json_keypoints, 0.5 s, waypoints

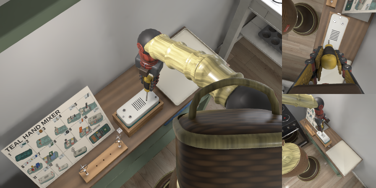R 472 136 338, -1 1 -100, 75 66 0, 30. Base. Camera -38 339 1439, 39 -13 -91, -33 -94 -1
{"arm": {"points": [473.9, 134.4, 457.7, 453.4, 119.4, 337.7, 491.3, 152.6, 337.6]}, "base": [0.0, 0.0, 0.000]}

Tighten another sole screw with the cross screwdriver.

{"arm": {"points": [485.2, 91.2, 436.8, 481.3, 71.4, 316.8, 487.5, 112.1, 316.9]}, "base": [0.6, -0.2, 0.000]}
